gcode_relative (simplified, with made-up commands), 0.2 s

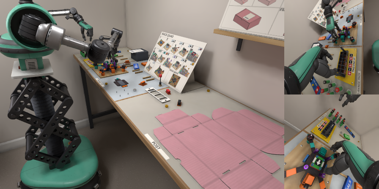R 478 98 79, -1 -2 -100, 0 100 -2, 70, tips 15 4 125, 24 89 126, 7 89 126, -10 40 66, -21 39 60. L 382 354 185, 0 0 -100, -63 77 0, 21, tips 15 -22 125, 15 -72 126, 6 -43 74, -10 -40 66, -22 -39 60. Base. Camera 41 -1194 494, 42 78 -47, 88 -47 -1

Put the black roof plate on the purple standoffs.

T1 G91 G1 X-1.0 Y-4.3 Z25.5 A0.0 B0.0 C-1.5 S70.3
T2 G91 G1 X0.0 Y0.0 Z0.0 A0.0 B0.0 C0.0 S21.4
